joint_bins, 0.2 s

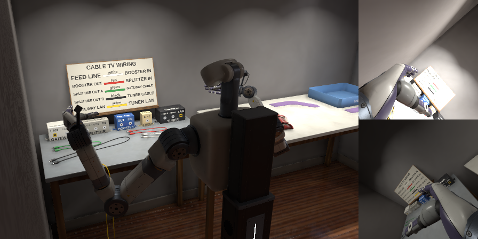R joints 34 39 3 112 -103 55 -103, 586 -224 355, 24 97 2, 97 -24 -4, 96, tips 15 -12 123, 21 106 124, 4 106 125, -13 107 122, -28 104 102. L joints 19 36 71 124 78 -90 69, 369 501 386, 75 -66 1, -66 -75 -9, 96, tips 15 12 123, 21 -106 124, 4 -106 125, -13 -107 122, -28 -104 102. Torso joints 589. Base. Camera -985 690 849, 85 -39 -36, -42 -91 0

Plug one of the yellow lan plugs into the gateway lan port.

128 128 128 128 128 128 128 255 128 128 128 128 128 128 128 128 128 128 128 128 128 128 128 128 128 128 128 128 128 128 255 128 128 128 128 128 128 128 128 128 128 128 128 128 128 128 128 133 128 136
